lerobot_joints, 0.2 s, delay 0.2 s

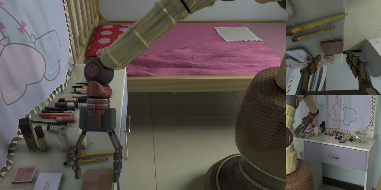R joints -59 43 26 59 50 52 -102, 291 757 48, -42 46 -78, -77 -64 5, 92. Torso joints 102. Camera -75 952 607, 56 -57 -59, -72 -70 0
{"j1.pos": -59.0, "j2.pos": 43.0, "j3.pos": 25.6, "j4.pos": 59.1, "j5.pos": 49.7, "j6.pos": 51.8, "j7.pos": -101.6, "grip.pos": 70, "t1.pos": 102.3}

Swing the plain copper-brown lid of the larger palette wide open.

{"j1.pos": -58.3, "j2.pos": 42.2, "j3.pos": 24.3, "j4.pos": 62.0, "j5.pos": 54.0, "j6.pos": 49.7, "j7.pos": -78.5, "grip.pos": 38, "t1.pos": 102.3}
